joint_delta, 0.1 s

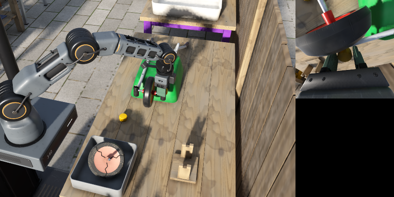R joints -37 52 63 0 65 43, 529 356 153, 0 0 -100, 11 99 0, 43. Torso joints 463. Camera 722 -634 1026, -19 71 -68, 96 27 1

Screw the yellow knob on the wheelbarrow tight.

R501501500500500499481
